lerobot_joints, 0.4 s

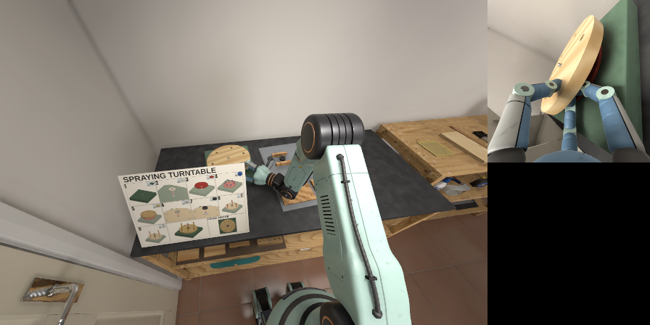R joints 6 50 115 128 76 6, 566 129 77, 69 70 -17, -11 -14 -98, 8, tips 0 -18 144, 6 7 142, -6 7 142. Torso joints 274. Base. Camera 50 199 692, 66 -10 -74, -14 -99 0
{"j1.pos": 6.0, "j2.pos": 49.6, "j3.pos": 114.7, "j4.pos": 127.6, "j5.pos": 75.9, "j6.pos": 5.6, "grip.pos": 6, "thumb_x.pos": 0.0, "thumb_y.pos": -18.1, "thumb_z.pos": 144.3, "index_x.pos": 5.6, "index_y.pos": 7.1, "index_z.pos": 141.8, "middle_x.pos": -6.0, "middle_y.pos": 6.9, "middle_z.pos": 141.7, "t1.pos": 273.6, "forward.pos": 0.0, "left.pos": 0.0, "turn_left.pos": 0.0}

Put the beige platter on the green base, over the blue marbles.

{"j1.pos": 5.7, "j2.pos": 48.0, "j3.pos": 115.0, "j4.pos": 127.3, "j5.pos": 72.7, "j6.pos": 6.8, "grip.pos": 22, "thumb_x.pos": 0.0, "thumb_y.pos": -30.9, "thumb_z.pos": 145.5, "index_x.pos": 21.7, "index_y.pos": 13.9, "index_z.pos": 144.1, "middle_x.pos": -21.4, "middle_y.pos": 13.4, "middle_z.pos": 144.1, "t1.pos": 273.6, "forward.pos": 0.0, "left.pos": 0.0, "turn_left.pos": 0.0}
